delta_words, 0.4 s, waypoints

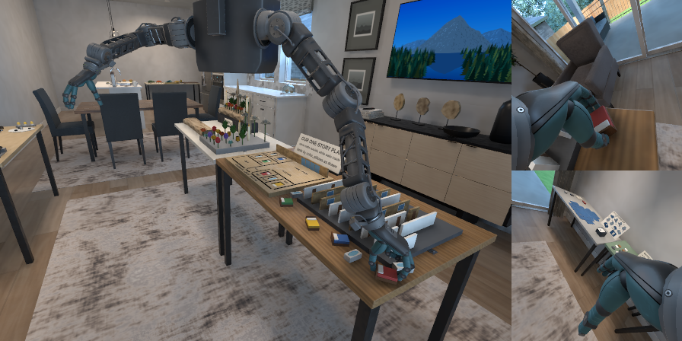R -700 159 1110, 0 100 0, -53 0 -85, 96, tips 15 -12 123, 21 106 124, 4 106 125, -13 107 122. L 373 520 572, 0 100 -1, -91 1 41, 49, tips 15 -13 124, 23 -78 125, 6 -77 125, -10 -40 61. Base. Camera 1366, 1 37 93, 100 -2 0

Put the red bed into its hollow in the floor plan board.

R right 0 tipaway 0 L left 15 up 77 away 7 cw 1 close 14t501484498i499508499m500509498r500499496 B500500500
